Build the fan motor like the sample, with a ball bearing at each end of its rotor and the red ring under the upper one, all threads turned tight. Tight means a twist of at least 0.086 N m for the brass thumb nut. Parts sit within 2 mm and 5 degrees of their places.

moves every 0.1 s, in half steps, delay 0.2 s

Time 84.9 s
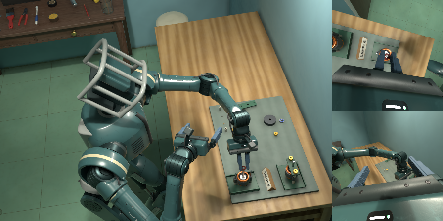C548 R506799499543525587590479462110e466853422 L542871499505589456401500487016e514843592

L500506500
L500506500
L500506500
L500506502
L500508502
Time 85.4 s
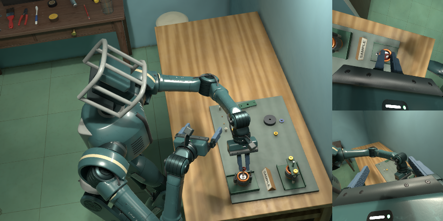C548 R506799499543525587590479462110e466853422 L542873499505589456401499488016e514843592

L500510500
L500510498
L500506500
L500504500
hold
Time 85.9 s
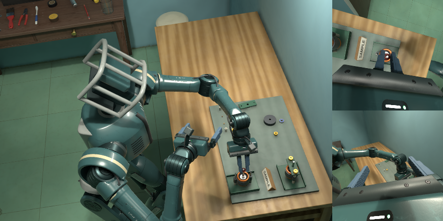C548 R506799499543525587590479462110e466853422 L542875499505589455401499487016e514844593

hold
hold
L500524502
L500544502
L500548502
